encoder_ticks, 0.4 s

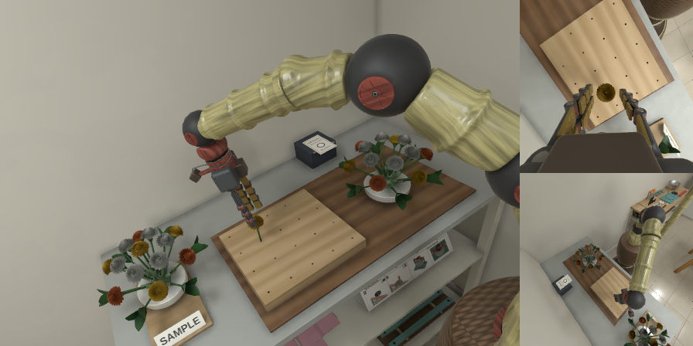R joints -47 29 18 66 -6 76 151, 500 457 164, -5 -20 -98, -98 22 0, 56. Torso joints 118. Base. Camera -161 455 761, 81 -5 -59, -21 -96 -20
1517,2380,2252,2803,1980,2918,3769,56,118,0,0,2048

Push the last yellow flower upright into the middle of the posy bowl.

1517,2390,2272,2815,1977,2877,3780,56,118,0,0,2048
